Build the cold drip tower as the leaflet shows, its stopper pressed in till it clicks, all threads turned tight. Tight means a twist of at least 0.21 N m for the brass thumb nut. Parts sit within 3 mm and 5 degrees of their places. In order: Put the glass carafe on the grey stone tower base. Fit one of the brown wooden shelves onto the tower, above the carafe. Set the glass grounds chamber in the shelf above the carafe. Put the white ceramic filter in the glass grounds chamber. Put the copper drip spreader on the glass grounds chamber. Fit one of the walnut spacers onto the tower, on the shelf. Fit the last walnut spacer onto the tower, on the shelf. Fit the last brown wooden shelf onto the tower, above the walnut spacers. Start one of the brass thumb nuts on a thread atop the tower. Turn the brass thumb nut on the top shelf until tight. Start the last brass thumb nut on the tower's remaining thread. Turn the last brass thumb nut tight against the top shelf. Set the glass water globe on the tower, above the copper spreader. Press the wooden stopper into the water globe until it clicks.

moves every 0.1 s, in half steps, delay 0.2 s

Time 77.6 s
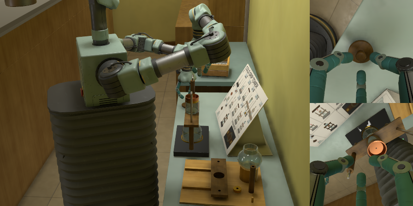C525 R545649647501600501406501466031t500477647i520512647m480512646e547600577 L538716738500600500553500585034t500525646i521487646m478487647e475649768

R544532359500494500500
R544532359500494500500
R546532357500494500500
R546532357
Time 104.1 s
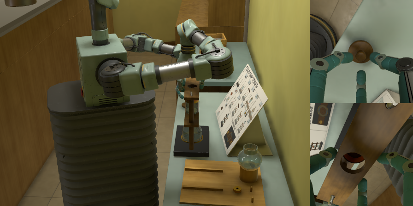C525 R531662643500600499401500513071t500445646i533520646m468521646e550614578 L538716738500600500553500585034t500525646i521487646m478487647e475649768

Rt500498500i511505500m488505500
Rt500504500i504502500
R498496498t500507500
R498486498
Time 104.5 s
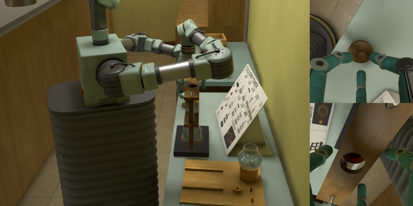C525 R531662643500600499401500513096t500438646i546527646m454527646e550614578 L538716738500600500553500585034t500525646i521487646m478487647e475649768

R498474498
R498464498
R498462498
R498472498
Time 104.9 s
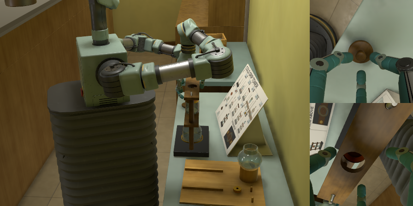C525 R531661643500600499401500513093t500445646i547527646m453528646e550613578 L538716738500600500553500585034t500525646i521487646m478487647e475649768

hold
R498492496
hold
hold
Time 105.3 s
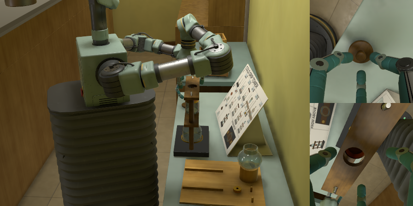C525 R531657643500600499401500513093t500445646i547527646m453528646e550610578 L538716738500600500553500585034t500525646i521487646m478487647e475649768

hold
R500478490t500503500i496497500m504497500
R506460476t500511500i489493500m511493500
R519450444500498500500t500511500
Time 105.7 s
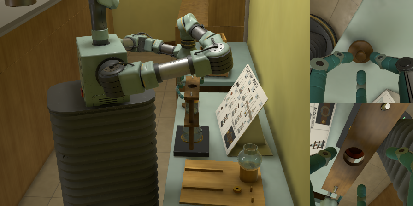C525 R531656643500600499401500513093t500445646i547527646m453527646e550610577 L538716738500600500553500585034t500525646i521487646m478487647e475649768

R531456410500496500500t500512500i489494500m511494500
R542474381t500511500i490494500m510494500
R548492363502496500500t500511500i490494500m510494500
R552508355500496500500t500512500i490494500m510494500
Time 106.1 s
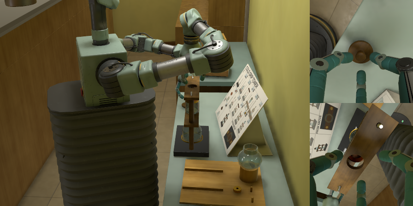C525 R534650635500600499401500512067t500458646i536520646m464521646e548606570 L538716738500600500553500585034t500525646i521487646m478487647e475649768

R552518353500494500500t500502500i497499500m503499500
R552526355t500506499i492496498m508496498
R552532355500494500500t500501500i499500500m501500500
R550538357t500507498i493496498m506496498
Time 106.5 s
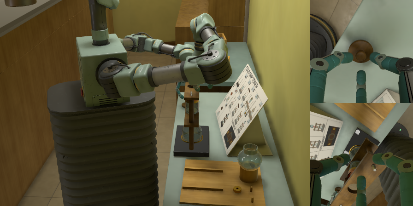C525 R544652610500600500400500509046t500468646i526515646m474515646e539607542 L538716738500600500553500585034t500525646i521487646m478487647e475649768

R550544357500496500500t500502500i500500501m500500501
R550550361500496498500t500502500i497498500m503498500
R548558363500496498500t500506498i492495497m508495497
R546570369498494498500t500501500i499499500m501499500
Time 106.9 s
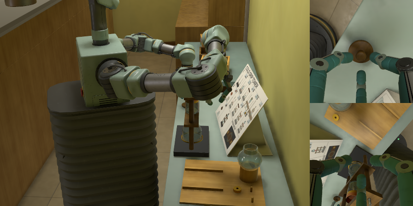C525 R552658589499600500400499507037t500473646i523513646m477513646e528612524 L538716738500600500553500585034t500525646i521487646m478487647e475649768

R544580375t500498501i503502501m497502501
R540594385498496500500
R538604393500496500500
R533616404500496500500i502501501m498501501
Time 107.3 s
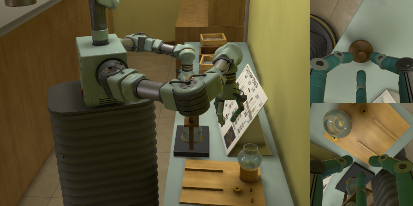C525 R559668571500600500400500505034t500473646i521512645m479512645e521617514 L538716737500600500553500585034t500525646i521487646m478487647e475649768

R529626416500496498500
R523636432500496498500
R517640444500496498500
R511642460500494498500
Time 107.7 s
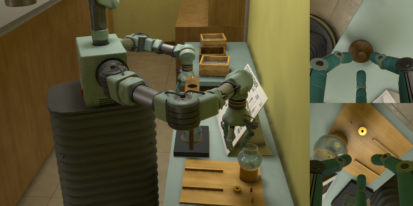C525 R565687556499600500400499502040t500472646i524514647m476514647e514625508 L538716737500600500553500585034t500525646i521487646m478487647e475649768

R506640470
R502620482500496500500
R500596492
R498558498
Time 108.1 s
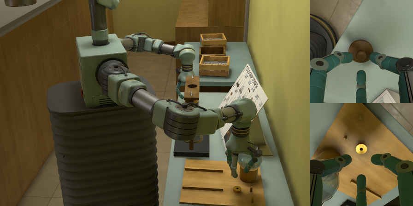C525 R567709550499600500400499500040t500472646i524514647m476514647e513633507 L538716737500600500553500585034t500525646i521487646m478487647e475649768

R498530500
hold
hold
hold
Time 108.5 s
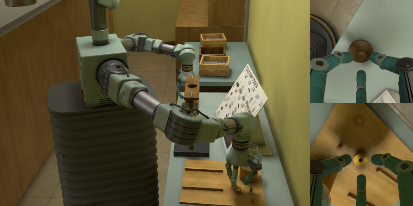C525 R567719549499600500400499499040t500472646i524514647m476514647e514638508 L538716737500600500553500585034t500525646i521487646m478487647e475649768

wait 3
R498496502
hold
hold
R498510504500500498500
R498524504
R498536504
R498538502
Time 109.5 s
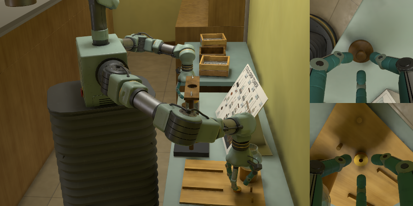C525 R567719549500600500400500499040t500472646i524514647m476514647e514638509 L538716737500600500553500585034t500525646i521487646m478487647e475649768

R498526502
R498514500
hold
hold
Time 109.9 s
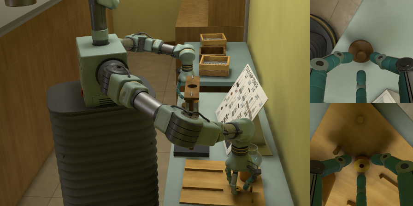C525 R567726550500600500400500499040t500472646i524514647m476514647e515641510 L538716737500600500553500585034t500525646i521487646m478487647e475649768

hold
Rt500504500i496498500m504498500
Ri495497500
Rt500505500m505497500
Rt500505500i495497500m505497500
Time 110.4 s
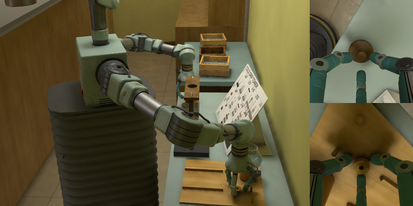C525 R567726550500600500400500499037t500474646i523513647m477513647e515641510 L538716737500600500553500585034t500525646i521487646m478487647e475649768

Rt500504500i495497500m505497500
Rt500505500i495497500m505497500
Rt500501500i498499499m502499499
Rt500505498i493496496m508496496
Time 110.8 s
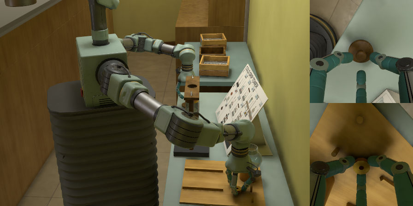C525 R567726550500600500400500499026t500479647i518510647m482511647e515641510 L538716737500600500553500585034t500525646i521487646m478487647e475649768

Rt500510495i486492492m514492492
Rt500513493i483490490m517490490
R498494502t500512494m516491491
R498478502
R498456502
